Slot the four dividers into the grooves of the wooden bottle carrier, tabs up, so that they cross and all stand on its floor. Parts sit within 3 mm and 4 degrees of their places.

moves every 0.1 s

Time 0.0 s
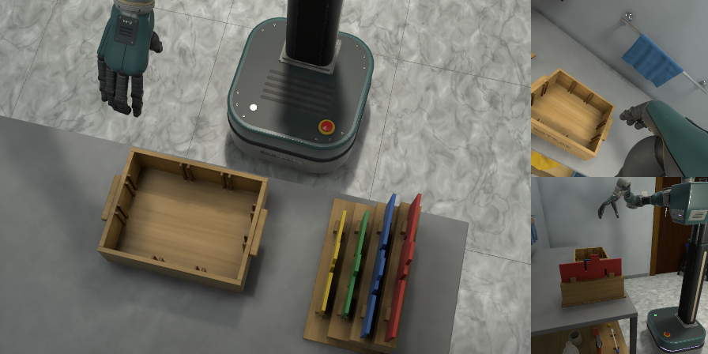C571 R451754379500600500472500404096t515488623i521606624m504606625r487607622l472604602e401733456

R501499501
B501503500
B503511500
B506522500
B509534500
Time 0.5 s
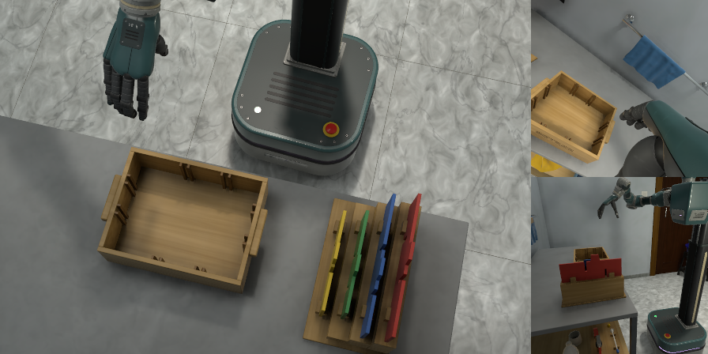C571 R455754377500600500472500404096t515488623i521606624m504606625r487607622l472604602e404733454

R505500499 B512545500
B514554500
B516560500
B517565500
B518568500
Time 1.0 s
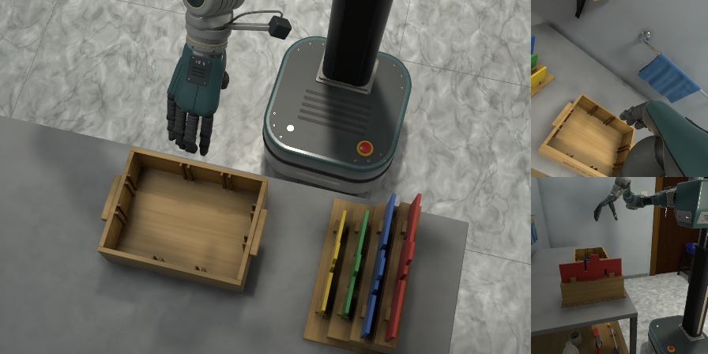C571 R481754361500600500472500404096t515488623i521606624m504606625r487607622l472604602e428733440

B519570500
B519569500
B518566500
B516561500
B514555500
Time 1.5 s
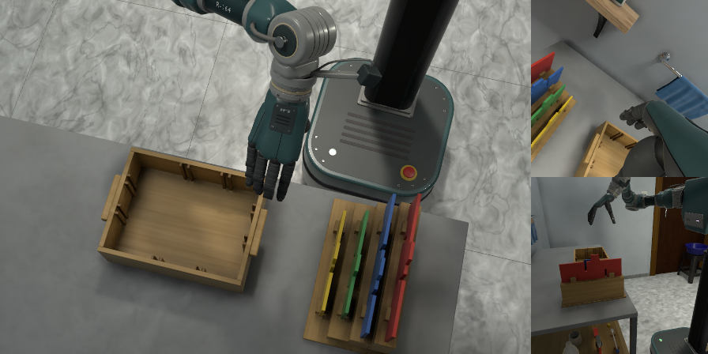C571 R511754343500600500472500404096t515488623i521606624m504606625r487607622l472604602e458733422

B512547499
B510538500
B507527500
B504515500
hold
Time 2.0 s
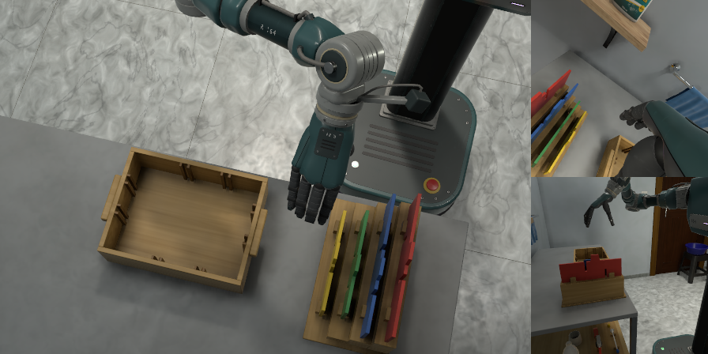C571 R524754335500600501472500404096t515488623i521606624m504606625r487607622l472604602e473733413

hold
hold
hold
hold
hold
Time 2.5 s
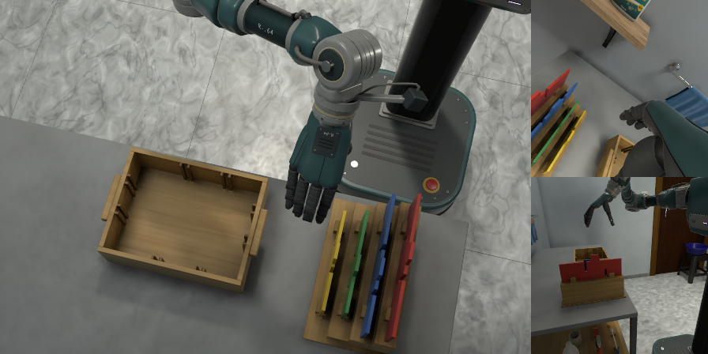C571 R523754335500600500472500404096t515488623i521606624m504606625r487607622l472604602e473733413

hold
hold
hold
Rr500499500
Ri501500500m501500500r500482501l500495503
Ri502500500r501452490l503467506
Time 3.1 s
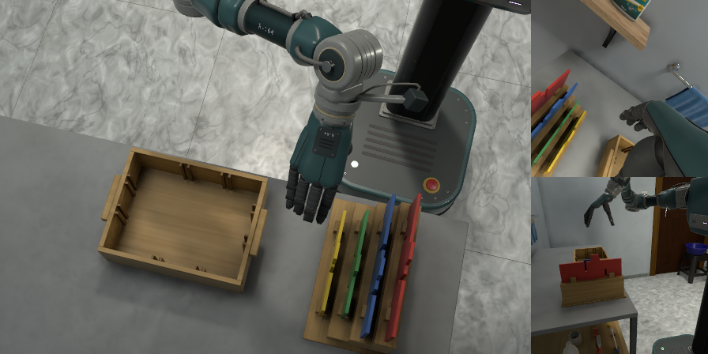C571 R523754335500600500472500404096t515488623i522605624m504606625r487596623l472602604e473733413

Rm502500500r502437461l507440489
Ri502500500r502455449l507441460
Rr502480459l502469454
Rr501497482l501494468
Rr500499496l501501491
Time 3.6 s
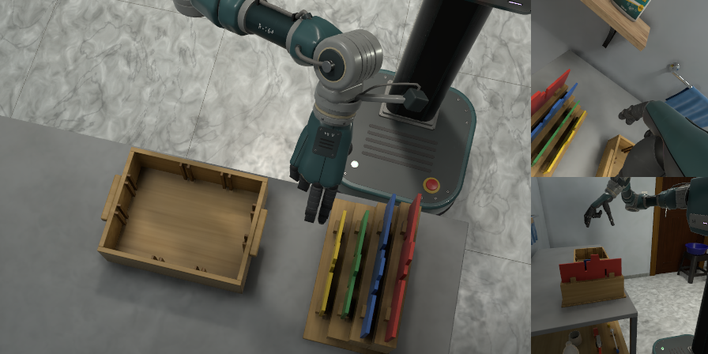C571 R523754335500600500472500404096t515488623i524605624m506606625r490539571l478539562e474733413

Rt500502501i500495501m500498500r500501495l501500496
R503499499500503500500t500507501i500489501m500492500
R505499497500506500500t500511501i500486501m500488500
R509500493500512500500t500512501i500488500m500488500r500500499
R512500489501518500500t500513500i500489500m500488500
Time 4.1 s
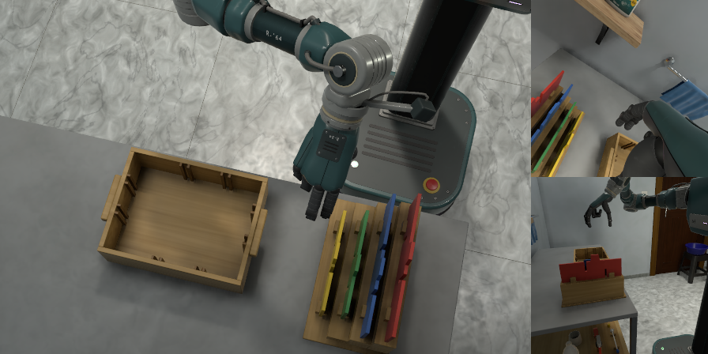C571 R525754333501600500461501408077t515500624i524589626m506594625r490540566l479539560e475733409

R516500486501523500500t500512500i500489500m500488500e517496462
R517499485501526500500t500512500i500489500m500488500e520486461
R517499486500526500500t500512500i500489500m500488500e519477465
R516499486500526500500t500511500i500488500m500488500
R515500486501526500500t500510500i500487500m500488500
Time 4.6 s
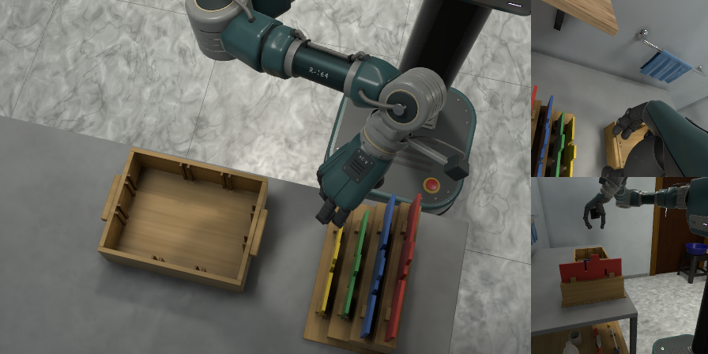C571 R532755327502600501428502430044t515516624i524574626m506577625r490540566l479539560e485727390

R516498485501526500500t500509500i500488500m500488500
R516500485501526500500t500510500i500494500m500489500e524458476
R516498485500527500500t500510500i500496500m500495500e526452479
R516498486499527499500t500504500m500496500e528463480
R516500485499526499500t500504500e531475479
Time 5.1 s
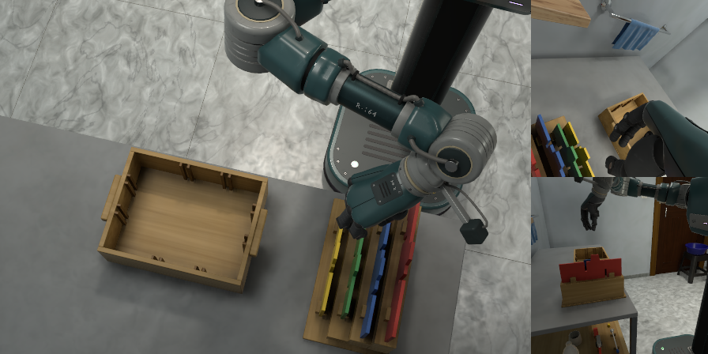C571 R540754318504600501404504474019t515529625i524562626m506563626r490540566l479539560e498711377

R515504485500526499500t500505499i499497499m500496499r500500499l500500499e532480480
R516510485500526499500t500502500i500500499m500499500r500500499l500501500e533486480
R515524487500524500500r500500499l501500500e531492482
R514538488500521500500i500502500m500501500r500500501l500500501e529497484
R510544491499516500500r500500501e524503486
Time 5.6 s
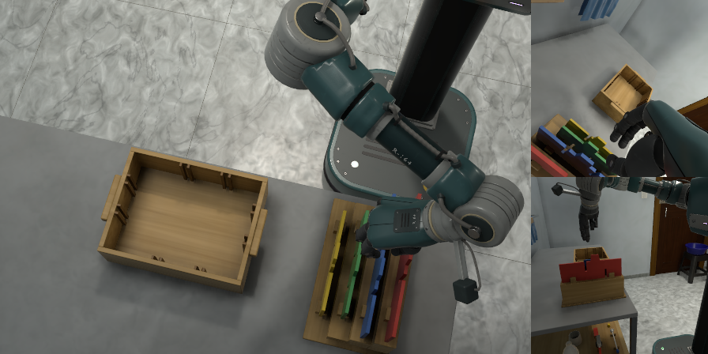C571 R547766311505600500401505515015t515532625i524562625m506561625r490540566l479539560e514705367

R507542494499512499500e516513488
R504532498500507499500
R503521500
R502509501
R502503501
